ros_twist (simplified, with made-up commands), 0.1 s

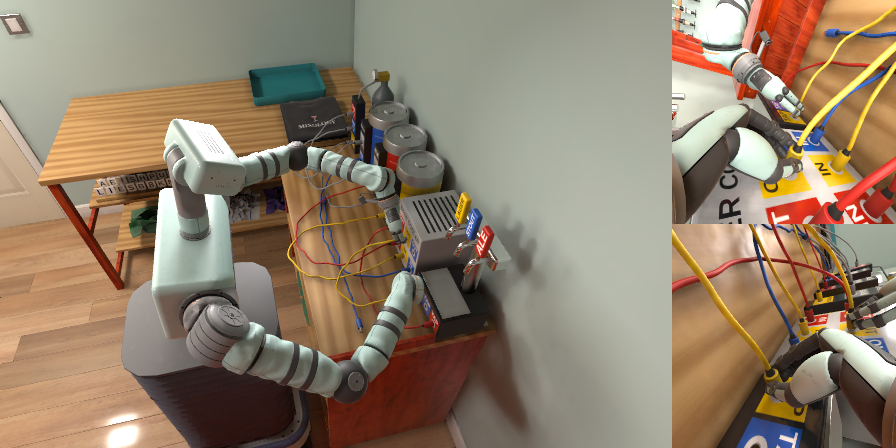R 593 -42 54, 44 -1 -90, 2 100 0, 9, tips 13 28 104, 19 50 107, 6 49 104. L 598 99 138, 37 -3 -93, 8 100 0, 9, tips 12 -27 104, 19 -50 107, 4 -48 105. Base. Camera 206 -700 1114, 16 67 -72, 97 -23 -1

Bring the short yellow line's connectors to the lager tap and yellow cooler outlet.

right_twist: {linear: {x: -0.013, y: -0.002, z: -0.011}, angular: {x: -0.09, y: 0.04, z: 0.16}}
right_gripper: {position: 0.000}
right_thumb: {thumb_x: -0.002, thumb_y: -0.090, thumb_z: 0.020}
right_index: {index_x: 0.000, index_y: 0.070, index_z: 0.020}
right_middle: {middle_x: 0.008, middle_y: 0.031, middle_z: 0.010}
left_twist: {linear: {x: -0.019, y: 0.006, z: -0.004}, angular: {x: 0.07, y: -0.01, z: -0.08}}
left_gripper: {position: 0.000}
left_thumb: {thumb_x: 0.018, thumb_y: 0.092, thumb_z: 0.030}
left_index: {index_x: -0.005, index_y: -0.059, index_z: 0.020}
left_middle: {middle_x: 0.000, middle_y: -0.040, middle_z: 0.010}
cmd_vel: {linear: {x: 0.000, y: 0.000}, angular: {z: 0.00}}
